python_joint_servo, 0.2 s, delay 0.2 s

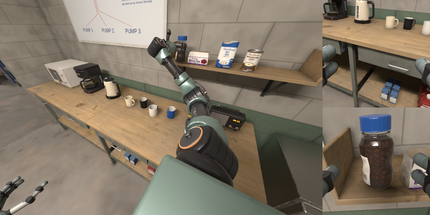R joints 41 72 87 -14 -91 140, 403 -823 593, -1 -100 -9, -100 1 0, 92, tips 0 -55 145, 12 54 147, -12 54 147. L joints 28 2 66 84 -68 6, 658 40 172, 40 -91 -10, -92 -40 -1, 100, tips 0 59 145, 12 -58 147, -12 -58 147. Torso joints 803. Camera 96 -78 699, 38 -70 -60, -88 -48 0
right.servo_j([0.723, 1.264, 1.514, -0.248, -1.581, 2.438])
right.gripper.move(0.092)
right.move_thumb(0.000, -0.055, 0.145)
right.move_index(0.012, 0.054, 0.147)
right.move_middle(-0.012, 0.054, 0.147)
left.servo_j([0.485, 0.036, 1.158, 1.471, -1.187, 0.110])
left.gripper.move(0.100)
left.move_thumb(0.000, 0.059, 0.145)
left.move_index(0.012, -0.058, 0.147)
left.move_middle(-0.012, -0.058, 0.147)
torso.move(0.803)

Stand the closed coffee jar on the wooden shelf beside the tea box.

right.servo_j([0.727, 1.263, 1.514, -0.249, -1.582, 2.435])
right.move_thumb(0.000, -0.056, 0.145)
left.move_index(0.012, -0.059, 0.147)
left.move_middle(-0.012, -0.059, 0.146)
